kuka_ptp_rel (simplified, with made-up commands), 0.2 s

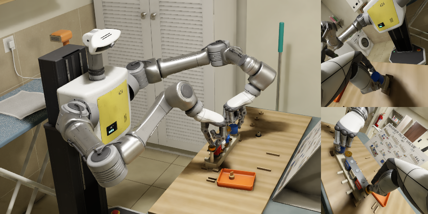R joints 75 55 -47 125 69 -84 54, 606 -93 117, 3 2 -100, 88 48 4, 0, tips 17 41 134, 18 60 135, 6 47 80, -11 43 72. L joints 93 53 -69 86 140 -90 -79, 596 122 78, -2 -4 -100, 70 71 -4, 15, tips 15 -29 134, 17 -72 136, 7 -48 68, -11 -47 60. Torso joints 532. Base. Camera 1183 -1477 954, -45 79 -42, 88 47 -6

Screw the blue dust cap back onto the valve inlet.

L: PTP_REL {A1 -0.17, A2 -2.79, A3 1.20, A4 -3.02, A5 -0.41, A6 -6.34, A7 -6.04}
L: GRIP(0.5)
